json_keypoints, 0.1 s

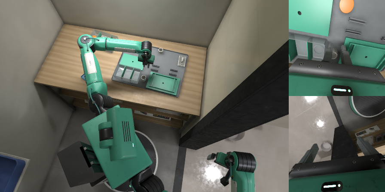R 434 -334 1092, 0 0 -100, -53 85 0, 110. L 485 444 899, 0 1 -100, 69 -73 0, 22. Base. Camera 111 -166 2014, 19 34 -92, 85 -52 -1
{"right": {"points": [434.5, -334.3, 1212.0, 468.7, -389.5, 1092.0, 399.4, -279.5, 1092.1]}, "left": {"points": [484.4, 443.8, 1019.0, 499.4, 429.1, 899.0, 470.5, 459.8, 899.1]}, "base": [0.0, 0.0, 0.000]}

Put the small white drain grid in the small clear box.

{"right": {"points": [434.3, -334.5, 1212.1, 468.5, -389.5, 1092.0, 399.1, -279.6, 1092.2]}, "left": {"points": [535.7, 432.1, 1020.3, 551.4, 417.8, 900.3, 522.3, 448.3, 900.3]}, "base": [-0.1, 0.0, 0.000]}
